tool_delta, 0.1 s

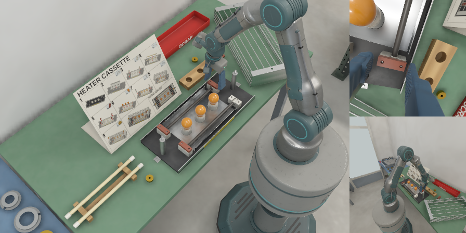R 127 1280 1117, -9 99 8, -74 -12 67, 64. Base. Camera 1347, -1 82 58, 100 2 0

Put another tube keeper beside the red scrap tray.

R500496512500500500500 B500500500
